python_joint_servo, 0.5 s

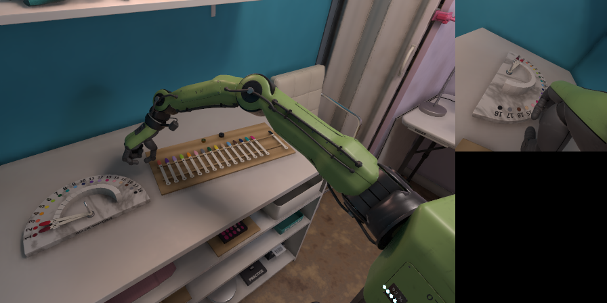R joints -49 119 51 45 119, 524 -608 76, 2 8 -100, 100 5 2, 6, tips 18 32 107, 18 63 107, 6 43 74, -10 40 66. Torso joints 565. Base. Camera 477 67 659, -26 -72 -64, -95 31 4
arm.servo_j([-0.854, 2.075, 0.889, 0.791, 2.083])
arm.gripper.move(0.006)
arm.move_thumb(0.018, 0.032, 0.107)
arm.move_index(0.018, 0.063, 0.107)
arm.move_middle(0.006, 0.043, 0.074)
arm.move_ring(-0.010, 0.040, 0.066)
torso.move(0.565)
base.move(0.000, 0.000, 0.000)

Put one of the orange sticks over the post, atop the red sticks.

arm.servo_j([-0.850, 2.073, 0.894, 0.786, 2.081])
arm.gripper.move(0.005)
arm.move_index(0.018, 0.062, 0.108)
arm.move_ring(-0.010, 0.040, 0.065)
base.move(-0.064, 0.000, -0.003)
